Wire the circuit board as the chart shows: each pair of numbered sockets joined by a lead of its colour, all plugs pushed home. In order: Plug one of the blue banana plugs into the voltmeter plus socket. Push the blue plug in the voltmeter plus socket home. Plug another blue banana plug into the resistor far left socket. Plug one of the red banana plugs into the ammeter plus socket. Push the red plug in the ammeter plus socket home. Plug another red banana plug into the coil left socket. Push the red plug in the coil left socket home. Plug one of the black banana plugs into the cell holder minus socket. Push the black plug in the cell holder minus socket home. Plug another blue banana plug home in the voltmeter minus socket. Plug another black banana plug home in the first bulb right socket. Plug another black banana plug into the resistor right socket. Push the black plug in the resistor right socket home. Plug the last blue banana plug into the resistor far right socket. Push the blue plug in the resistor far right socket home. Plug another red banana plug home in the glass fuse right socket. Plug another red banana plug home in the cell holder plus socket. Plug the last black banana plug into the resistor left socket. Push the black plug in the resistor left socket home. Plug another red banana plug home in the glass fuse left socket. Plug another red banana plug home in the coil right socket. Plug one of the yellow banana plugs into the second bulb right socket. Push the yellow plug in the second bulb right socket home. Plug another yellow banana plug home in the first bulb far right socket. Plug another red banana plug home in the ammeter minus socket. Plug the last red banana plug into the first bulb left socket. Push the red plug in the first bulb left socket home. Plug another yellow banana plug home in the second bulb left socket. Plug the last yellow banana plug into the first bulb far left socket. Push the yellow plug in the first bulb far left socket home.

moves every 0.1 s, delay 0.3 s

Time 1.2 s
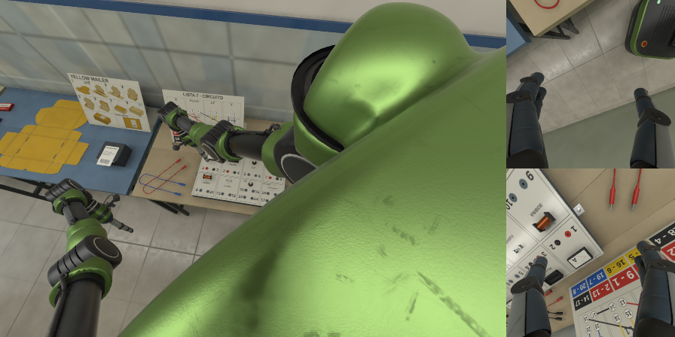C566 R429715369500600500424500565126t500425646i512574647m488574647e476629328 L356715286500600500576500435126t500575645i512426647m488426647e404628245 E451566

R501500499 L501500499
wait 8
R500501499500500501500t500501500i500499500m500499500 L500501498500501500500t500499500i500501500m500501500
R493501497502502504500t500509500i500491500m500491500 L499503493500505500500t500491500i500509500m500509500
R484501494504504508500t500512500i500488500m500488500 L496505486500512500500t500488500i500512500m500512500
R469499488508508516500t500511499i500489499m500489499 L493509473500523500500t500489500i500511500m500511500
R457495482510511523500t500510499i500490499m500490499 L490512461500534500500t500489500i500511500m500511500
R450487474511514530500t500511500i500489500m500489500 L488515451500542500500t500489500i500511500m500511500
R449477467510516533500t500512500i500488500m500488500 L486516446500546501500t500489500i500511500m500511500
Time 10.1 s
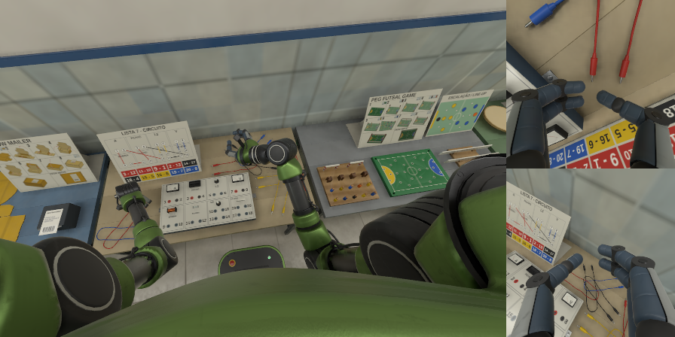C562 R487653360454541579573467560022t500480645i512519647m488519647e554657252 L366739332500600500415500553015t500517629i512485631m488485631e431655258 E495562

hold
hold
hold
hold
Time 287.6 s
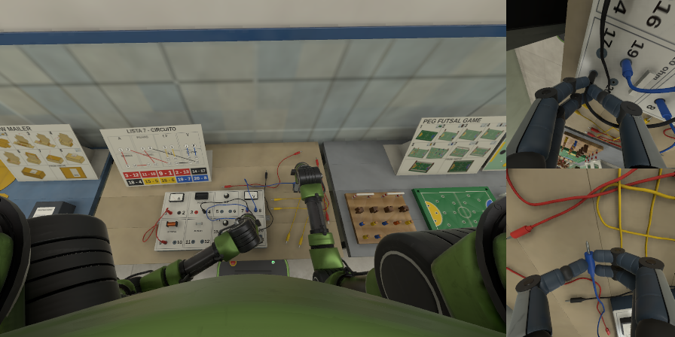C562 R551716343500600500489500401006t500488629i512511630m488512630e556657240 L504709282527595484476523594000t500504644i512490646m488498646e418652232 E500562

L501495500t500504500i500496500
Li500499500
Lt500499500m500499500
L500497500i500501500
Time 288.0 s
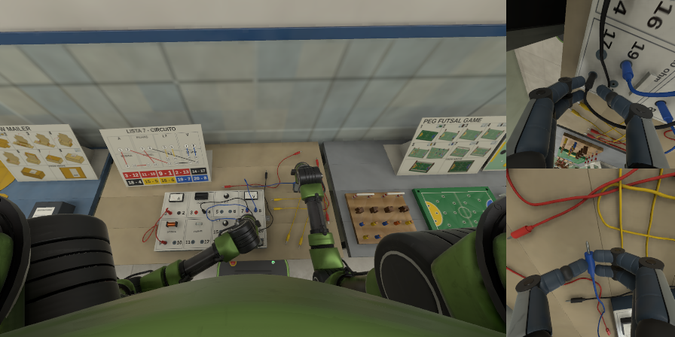C562 R551715343500600500489500401006t500488629i512511630m488512630e556657239 L504709281527595485476522594018t500519645i512483647m488484646e418652231 E500562

L500494500
L500489499
L500486499
L500487499
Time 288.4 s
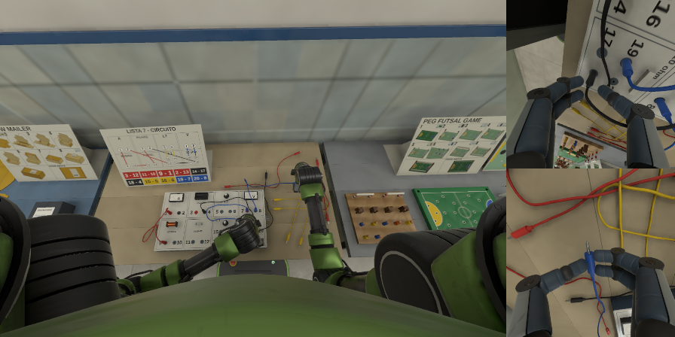C562 R551715343500600500489500401006t500488629i512511630m488512630e556657239 L504708282527595485476522594020t500519645i512482647m488483647e418652231 E500562

L500490500
hold
L501498500
hold
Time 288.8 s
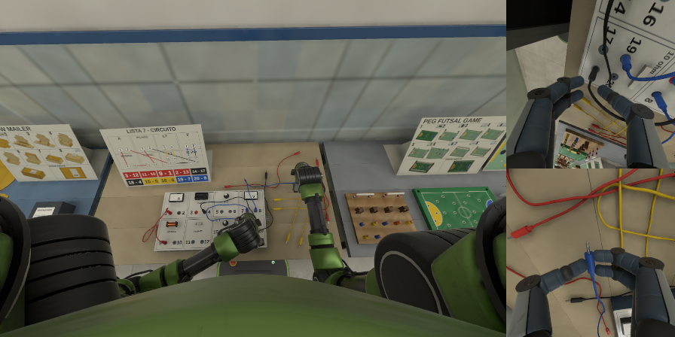C562 R551715343500600500489500401006t500488629i512511630m488512630e556657239 L504704281527595485476522594020t500519645i512482647m488483647e418652232 E500562

hold
Rt500504498i500494496
hold
R498498500499500500500 L498499500
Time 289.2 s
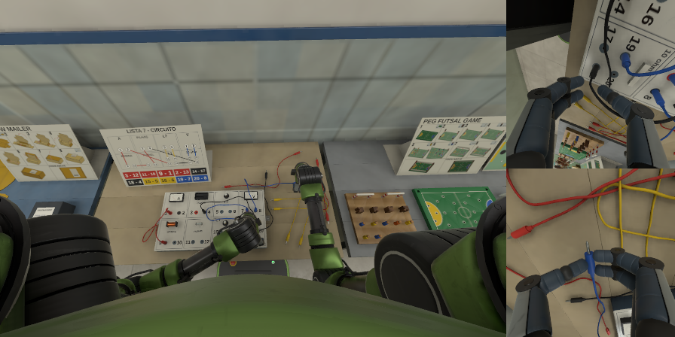C562 R551715343500600500489500401006t500488629i512511630m488512630e556657239 L504702282527595485476522594020t500519645i512482647m488483647e418652232 E500562

R494492501497501500500 L494495499
R487482502494503500500 L490487499
R480471504490504499500t500505498i500496498 L485478499
R473462503487505500500 L485470500499498499500t500502500i500498500m500498500
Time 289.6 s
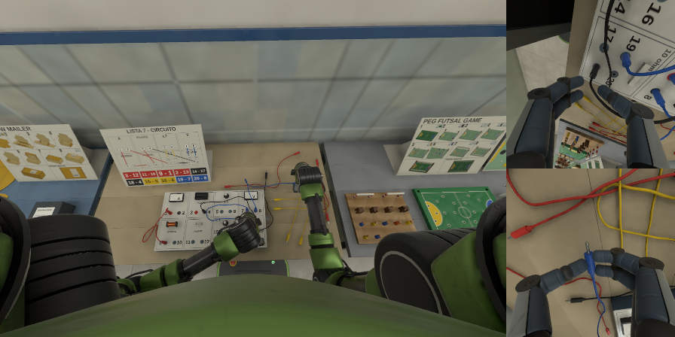C562 R551715343500600500489500401006t500488629i512510630m488512630e556657240 L504702282527595485476522594020t500519645i512482647m488483647e418652232 E500562

R469454500486503501500 L488467500497495498500
R466449491486500504500 L496471500493489494500
R465446478488494508500 L506479500488481489500
R465444466490489512500 L516486502483473484500
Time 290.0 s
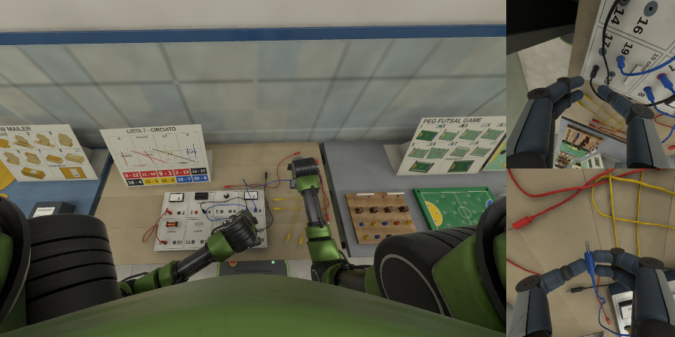C562 R546707344500600491486491401006t500488629i512511630m488512630e555657246 L500696281527595485475522594020t500519645i512482647m488482647e416651229 E500562

R465443457492485515500 L522491505479467482500
R468446455494484515500 L524492509477464481500
R472453459495485514500 L523491514476463481500
R479464468496488511500 L520489518475462481500
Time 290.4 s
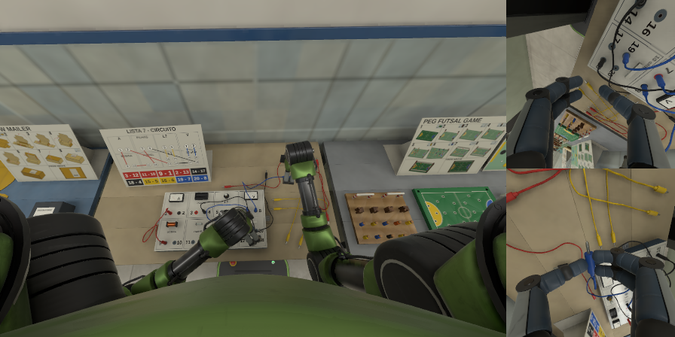C562 R535690338495597478490477403006t500488629i512511630m488512630e554657253 L501688281540589481462536585023t500521645i512480647m488481647e419651226 E500562

R486477479496492508500 L518487522475462481500
R492489489 L514486525474462482500
R497496495 L511485528474462483500
L507484531473463484500
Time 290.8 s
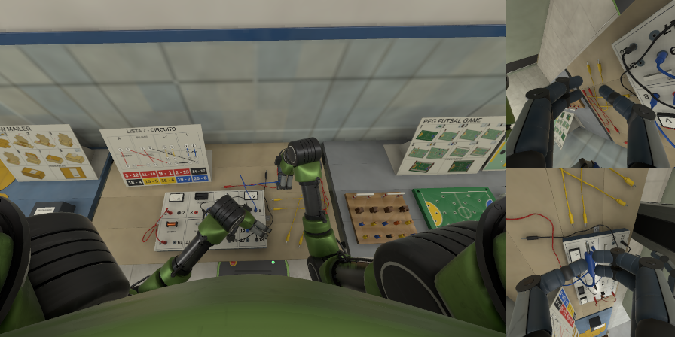C562 R525674325484594471510472404006t500488629i512511630m488512630e554657251 L509684285566572481444565552023t500521645i512480647m488481647e425653225 E500562

L503484533472463485500
L498484535471464485500
L494484537470464485500
L489484537469465485500
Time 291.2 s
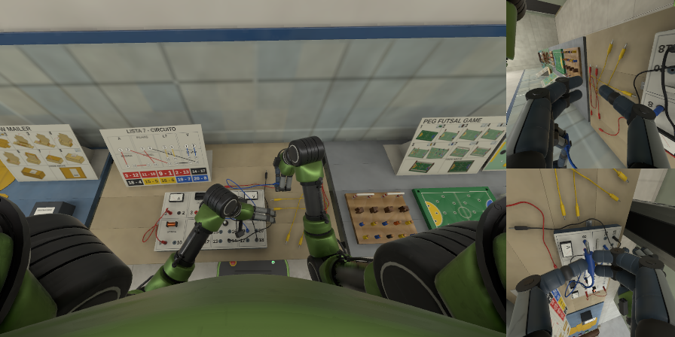C562 R523671322482593468515471406006t500488629i512511630m488512630e554657251 L514678295584554496447584505023t500521645i512480647m488481647e431654225 E500562

L485484538468466485500
L484485536469468485500
L485488533470471487500
L491491527475477489500
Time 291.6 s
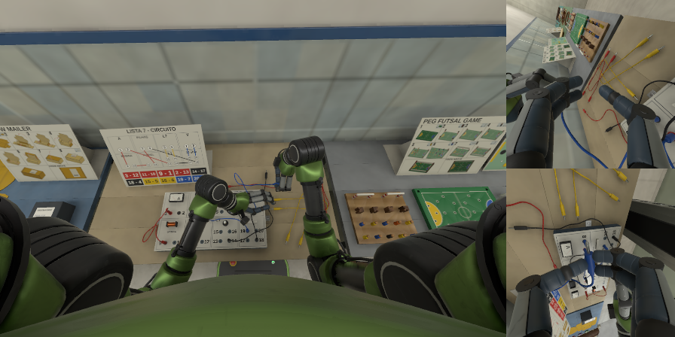C562 R523671322482593468515470406006t500488629i512511630m488512630e554657251 L513673305590542514465587464023t500521645i512480647m488481647e437655227 E500562

L499496519482484492500
L505500511489490495500
L506501505
L504501502
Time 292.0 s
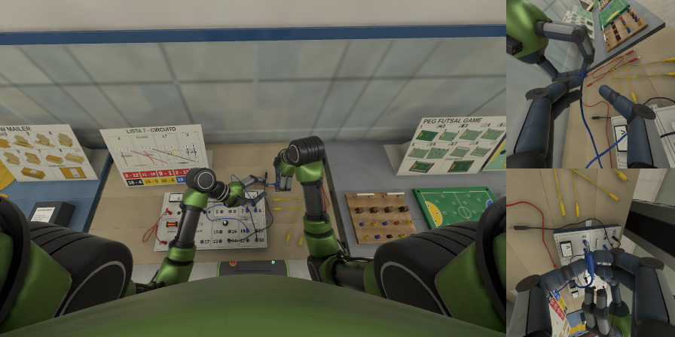C562 R523671322482593468514470406006t500488629i512511630m488511630e554657251 L508668318587535534501568427023t500521645i512480647m488481647e441656231 E500562

hold
hold
hold
hold
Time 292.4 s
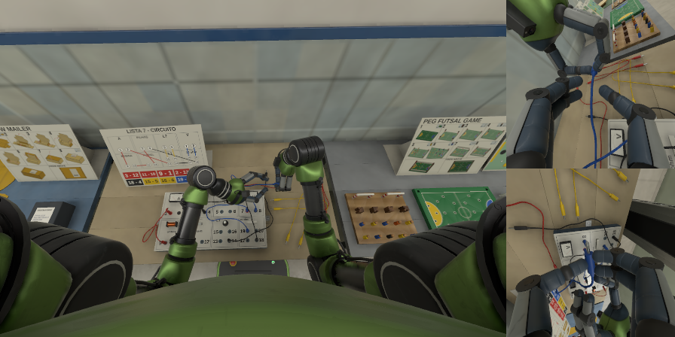C562 R523671322482593468515470406006t500488629i512511630m488511630e554657251 L509667321586535538510560421023t500521645i512480647m488481647e442656232 E500562

hold
Rt500506497i500497499
hold
hold
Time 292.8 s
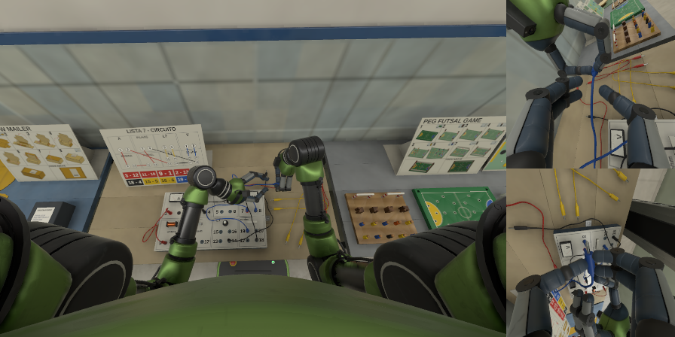C562 R523671322482593468515470406006t500488629i512511630m488511630e554657251 L509667322586535538510560421023t500521645i512480647m488481647e442656232 E500562

hold
hold
L504502499
L509503500500501499500
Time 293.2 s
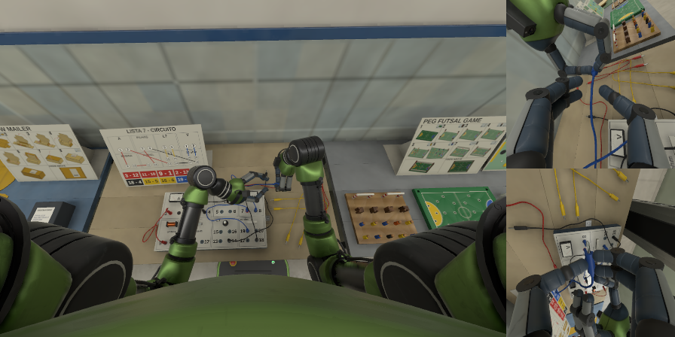C562 R523671322482593468515470406006t500488629i512511630m488511630e554657251 L509667322586535538510560421023t500521645i512480647m488481647e442656232 E500562

L516505501
L520506502500502499500t500496500i500504500m500504500
L520506501t500495500i500505500m500505500
L517505501500501499500i500505500m500505500
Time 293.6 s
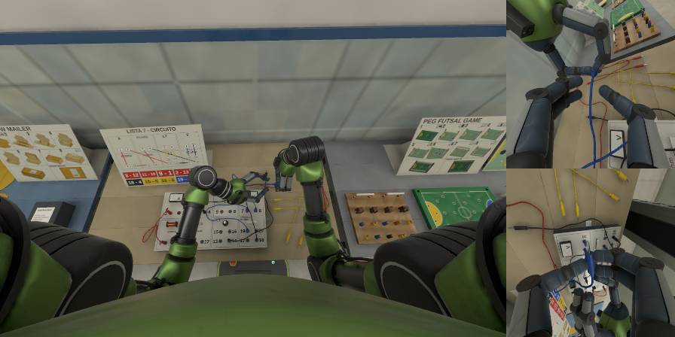C562 R523671322482593468515470406006t500488629i512511630m488511630e554657251 L510668322586535538510560421023t500521645i512480647m488481647e441656233 E500562

L512503500t500495500i500505500m500505500
Lt500495500i500505500m500504500
Lt500493497i500506498m500506498
Lt500498500i500503500m500502500
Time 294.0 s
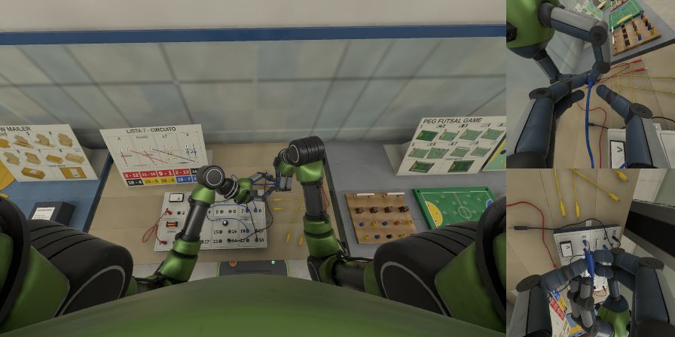C562 R523671322482593468515470406006t500488629i512511630m488511630e554657251 L516669322587534536510560421016t500517645i512484647m488484647e441657235 E500562

Lt500494497i500506498m500505498
Rt500504497m500497498 Lt500489495i500510496m500508497
Rt500501499i500499499m500499499 Lt500487494i500512495m500509496
Rt500499500i500501500m500501500 Lt500490496
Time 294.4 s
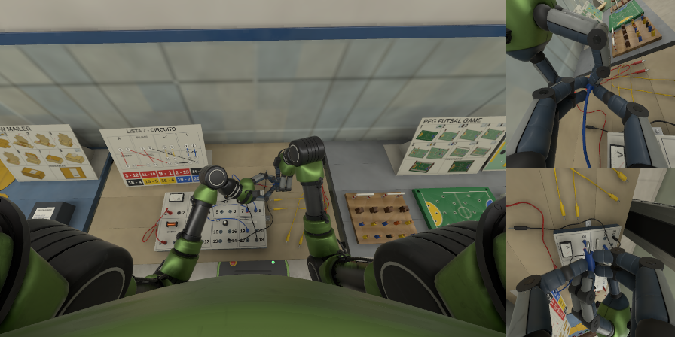C562 R523671322482593468514470406006t500488629i512511630m488511630e554657251 L518669322587533536510560421006t500512644i512487647m488490646e441657236 E500562

Rt500498500i500502500m500503501 Lt500496499i500509497m500499501
Rt500497500i500504500m500504501 L501501500t500501501i500505499m500495503
Rt500496499i500505500m500505500 Li500506498m500495502
Rt500494499i500506500m500505500 Li500505498m500496501
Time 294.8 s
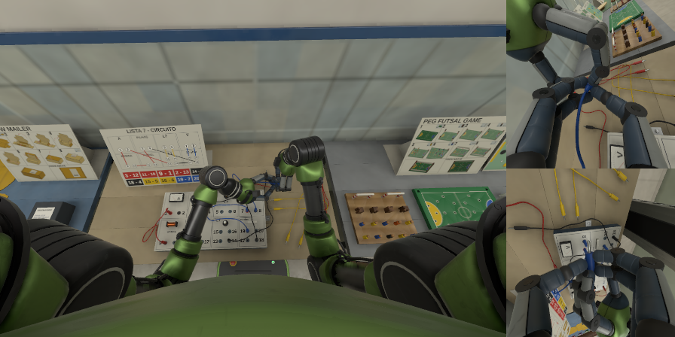C562 R523671322482593468514470406008t500487629i512511630m488512630e554657251 L518670322587533536510560421000t500508643i512487646m488498643e441657236 E500562

Rt500495500m500504500 Lt500499500i500503499
Lt500499500m500498501
Rt500499500
Lt500497499i500504499m500501500
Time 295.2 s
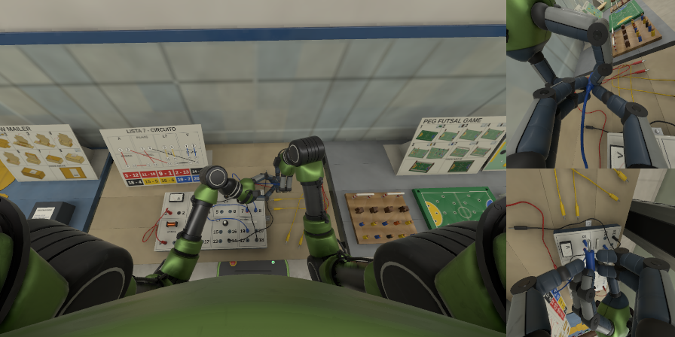C562 R523671322482593468515470406017t500482629i512516630m488516630e554657251 L518670323587534536510560421003t500511645i512488646m488493645e441657236 E500562

R500499500 L499500499t500492496i500507497m500504498
R501497501 L497500499t500488494i500511496m500508497
R504492503500501500500 L494500498501501500500m500507497
R507487506500503501500t500504500i500497500m500497500 L492501497503502501500i500512495
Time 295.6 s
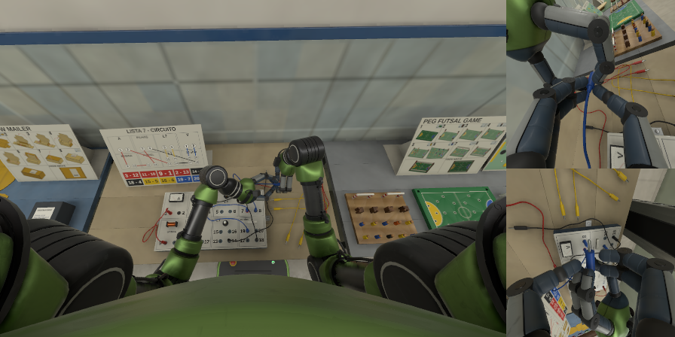C562 R523671322482593468515470406022t500479629i512519630m488519630e554657251 L518670323587534536510560421005t500511645i512488647m488491646e441657236 E500562

R510487510498510503500t500501500i500499500m500499500 L491504493509506503500t500491497i500513495
R512491512496519506500t500503499i500497499m500497499 L491508489516512506500t500492497
R512499514494531510500t500501500i500499500m500499500 L494514483525520509500i500514494
R512507514492540514500t500503499i500498499m500498499 L497518480532526511500t500490496i500515494m500503499
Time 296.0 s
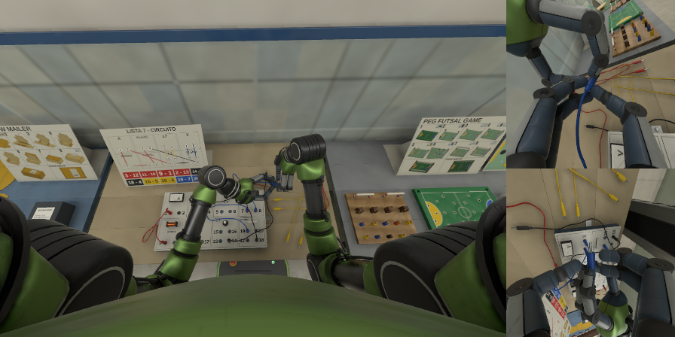C562 R524668323481593468514470405021t500480629i512518630m488518630e553657253 L517669322587533536509561421000t500508643i512488647m488498643e441657235 E500562

R512512515490547516500t500500501i500500501m500500501 L499521477535532513500t500487494i500517493m500506498
R511515515489549517500t500502499i500498499m500498499 L500522476536535514500t500484492i500520491m500508496
R511516515489550517500t500500501i500499500m500499500 L500522477535538515500t500482490i500522489m500509495
R510517515490550517500t500503499i500498499m500498499 L501521478534540515500t500480489i500525488m500510494
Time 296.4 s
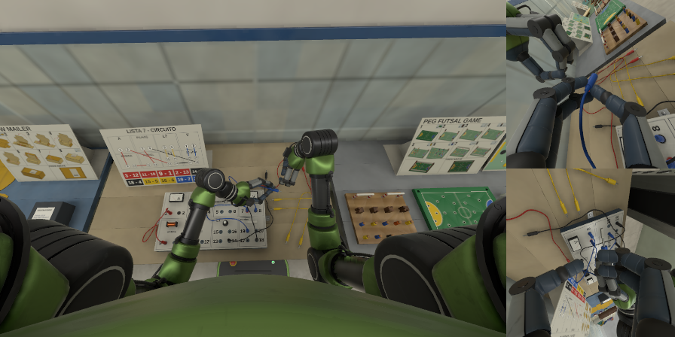C562 R527666327467590470494466406017t500482629i512516630m488516630e554657255 L515672319590533529494575434000t500508644i512488647m488498643e440656232 E500562

R511517516490550518500t500500501i500500501m500500501 L501520479532541516500t500478487i500527486m500512493
R510517516490550518500 L501519480530542516500
R511518516489550519500 L501518481528543516500i500528486
R510518516489550519500 L501517481527545517500
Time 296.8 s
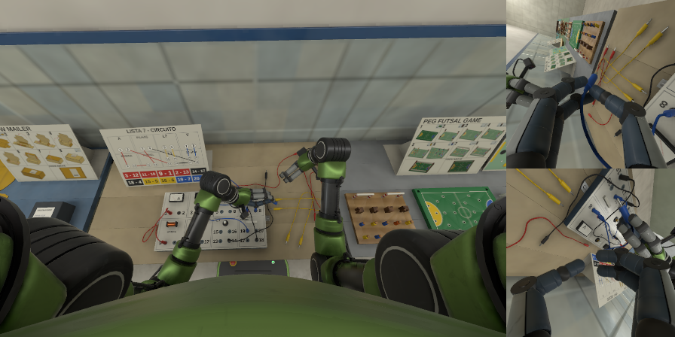C562 R530671333435576489451448430014t500484629i512515630m488515630e555657249 L515680310591541504460590483000t500507643i512487647m488500642e439656232 E500562

R510519517489549520500 L502517481525545517500
R509519517489549520500 L503516481524546517500
R509519518490549521500 L503516481522546518500
R510520519489549521500 L503516482521546518500t500479488i500523489m500509495
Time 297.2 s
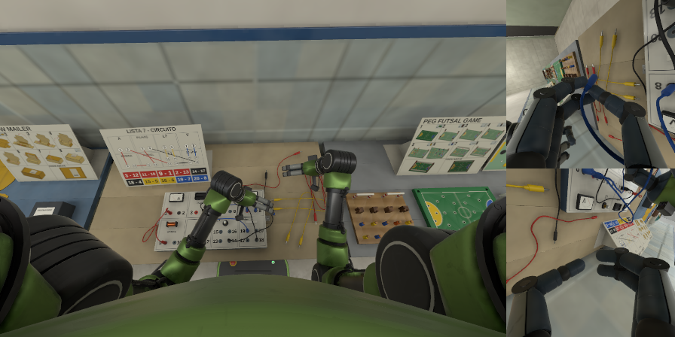C562 R533676340424561521436429470014t500484629i512515631m488515631e554657241 L515686303578559479449579534000t500506643i512487647m488501642e438656236 E500562

R510520520489549521500 L500516483518543517500t500480489m500508496
R510520521489549522500 L496517484515538515500t500486492i500518492m500504498
R509521521489549522500 L488518488511529512500t500491496i500514495m500499500
R509521522489549523500 L481518491508519508500
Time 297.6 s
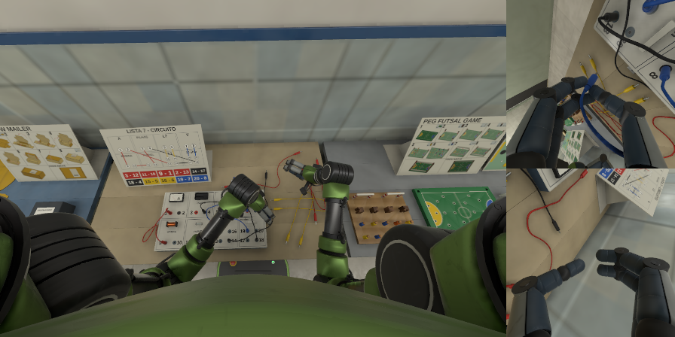C562 R535681346430550551446416508014t500484629i512515631m488515631e553656234 L515691297552578465462558572000t500506643i512487647m488501642e439657240 E500562

R509521523489548523500 L476516493504510504500t500491496
R509521523489548524500 L475513495
R509520524489547524500 L480508496
R509520524489547525500 L486505497
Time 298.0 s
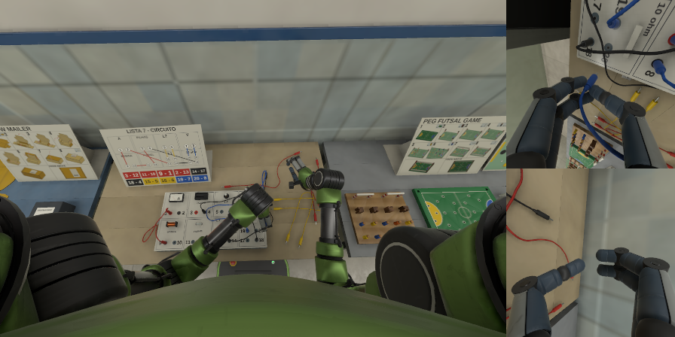C562 R539688354459543580488410542014t500484629i512515631m488515631e554656231 L512697292521591463489539591000t500506643i512486648m488499643e438657241 E500562

R509520524490547525500
R509520524490547526500
R509519524489547526500 L499501500
R509518524489546527500
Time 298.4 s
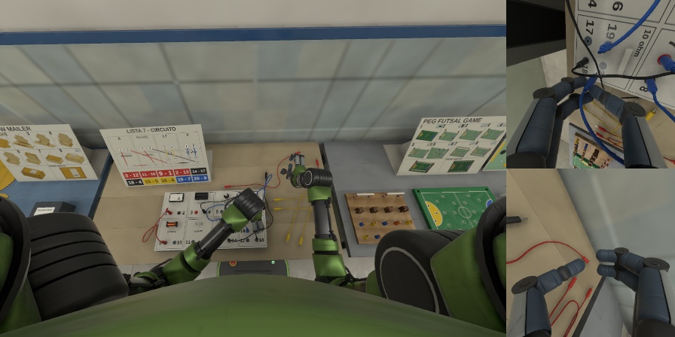C562 R543694362488546588530417548014t500484629i512515631m488515631e555657236 L506700291519591464492538592000t500506643i512486648m488499643e434656236 E500562

R508518524489546528500
R509517523489546528500
R509516523489546528500
R509516523489545528500
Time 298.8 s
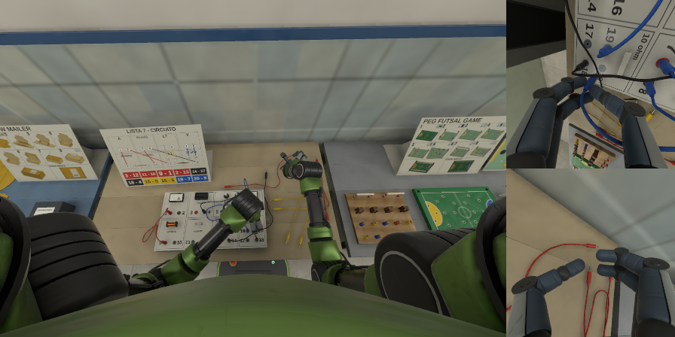C562 R547701371522560577576440525014t500484629i512515631m488515631e555657246 L504701291519591464492538592000t500506643i512486648m488499643e434656236 E500562

R509516523489545528500
R510515522488545528500
R510515522488545529500
R510515521488544529500
